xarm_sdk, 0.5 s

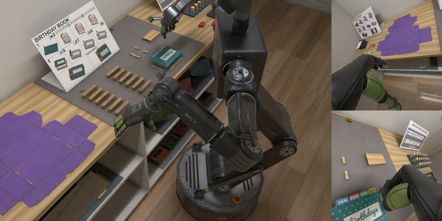R 320 -419 915, 1 0 -100, 18 -98 0, 0, tips 30 50 85, 19 40 121, 6 44 77, -10 40 68, -24 38 63. L 401 390 1098, 0 0 -100, -100 0 0, 96, tips 15 12 123, 21 -106 124, 4 -106 125, -13 -107 122, -28 -104 102. Base. Camera 274 1145 1990, 2 -69 -73, -100 -2 -2
right.set_servo_cartesian([319.8, -419.0, 914.8, 179.8, -0.3, 10.6])
right.set_gripper_position(0)
right.move_thumb(30.5, 50.4, 84.9)
right.move_index(18.7, 39.5, 121.3)
right.move_middle(5.8, 43.8, 77.4)
right.move_ring(-10.0, 40.0, 67.8)
right.move_little(-23.5, 38.3, 62.8)
left.set_servo_cartesian([401.4, 389.9, 1098.4, -179.9, -0.3, -89.8])
left.set_gripper_position(850)
left.move_thumb(15.1, 12.0, 123.1)
left.move_index(21.1, -105.7, 124.2)
left.move_middle(4.0, -106.2, 125.3)
left.move_ring(-12.5, -106.9, 121.5)
left.move_little(-28.1, -104.4, 102.2)
base.move(0.0, 0.0, 0.0)

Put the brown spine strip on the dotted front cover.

right.set_servo_cartesian([346.1, -340.5, 913.0, 179.7, -0.4, 17.6])
right.move_thumb(22.0, 42.1, 81.3)
right.move_index(15.8, 49.7, 124.0)
right.move_middle(5.8, 43.6, 75.2)
right.move_ring(-9.9, 40.2, 66.2)
right.move_little(-21.7, 38.5, 60.4)
left.set_servo_cartesian([401.1, 389.6, 1098.6, -179.9, -0.2, -89.8])
base.move(0.0, 0.2, 0.0)
